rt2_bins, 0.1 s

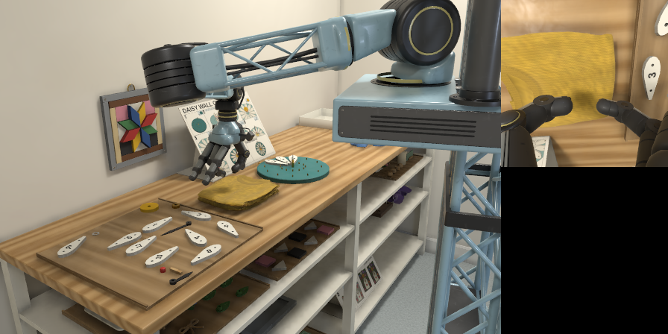R 601 -217 102, 1 3 -100, 36 93 3, 32, tips 0 -29 158, 30 125 157, 0 27 161, -30 125 157. Base. Camera 4 1023 583, 37 -87 -32, -93 -38 -3

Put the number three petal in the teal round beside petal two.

0 132 151 127 128 127 138 201 128 128 128 128 128 128 128 128 128 128 128 128 128 128 128
